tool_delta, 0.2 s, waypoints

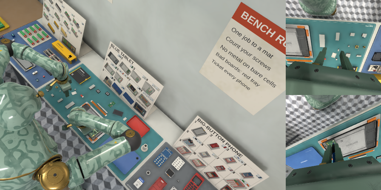R -122 1213 513, 15 98 10, -56 0 83, 11. L -278 1197 740, 0 100 0, -59 0 81, 43. Base. Camera 1282, 13 84 53, 99 -15 0

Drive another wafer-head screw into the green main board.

R500501503503501518489 L500500500 B500500500
